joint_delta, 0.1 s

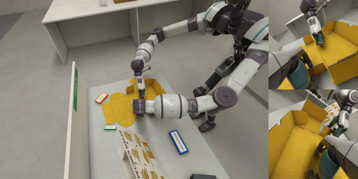R joints 93 37 -78 85 90 -52 -33, 784 -61 3, 1 1 -100, 31 95 1, 36, tips 28 17 133, 24 93 135, 8 55 93. L joints 95 25 -65 52 100 -76 -64, 879 120 34, -9 0 -100, -10 100 0, 13, tips 24 -33 133, 26 -80 136, 9 -54 93. Torso joints 430. Base. Camera 1061 719 904, -19 -68 -71, -94 34 -8

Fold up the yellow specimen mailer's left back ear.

R491494494488496506494510t502495500i498511504m500500500 L503494499488500498495495t500496500i501505500m500500501 T499 B500500500
